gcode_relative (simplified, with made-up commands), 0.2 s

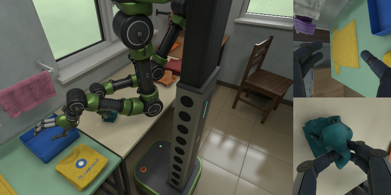R 357 175 214, 21 -59 -78, 26 -74 62, 1, tips 0 -7 141, 12 11 146, -12 10 145. L 333 562 387, 57 69 -44, -14 -45 -88, 70, tips 0 44 146, 12 -44 147, -12 -43 147. Base. Camera -326 715 979, 46 -64 -62, -82 -57 -3

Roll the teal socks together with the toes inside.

T1 G91 G1 X-3.1 Y7.2 Z-8.0 A-4.2 B-1.7 C0.1 S0.3
T2 G91 G1 X0.0 Y0.0 Z0.0 A0.0 B0.0 C0.0 S70.0
